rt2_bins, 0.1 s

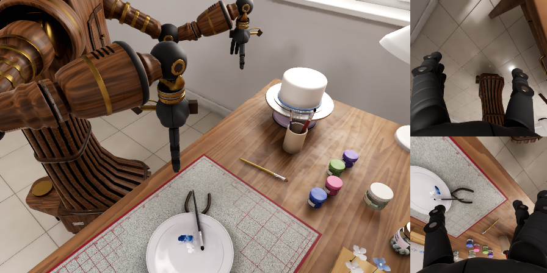R 404 -435 182, 0 0 -100, 0 100 0, 126, tips 0 -76 145, 23 101 130, 0 74 147, -23 101 130. L 698 233 86, 0 0 -100, 0 -100 0, 126, tips 0 76 145, 23 -74 147, 0 -74 147, -23 -74 147. Camera 433 -947 668, 7 74 -67, 100 -8 1

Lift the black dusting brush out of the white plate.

0 128 126 127 129 128 133 8 128 135 128 128 128 128 128 122 128 128 128 128 128 130 128 128 128 128 0 128 128 128 128 128 128 128 128 128 128 128 128
